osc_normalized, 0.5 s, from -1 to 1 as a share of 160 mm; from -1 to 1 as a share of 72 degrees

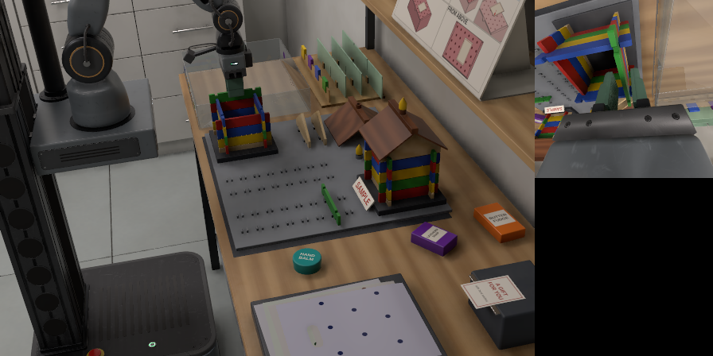R 388 -14 139, 1 0 -100, -1 100 0, 22. Base. Camera 224 -1614 890, 12 84 -53, 98 -18 -7

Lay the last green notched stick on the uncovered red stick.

[0.156, -0.420, 0.117, 0.001, -0.002, 0.223, 0.52, 0.000, 0.000, 0.000]
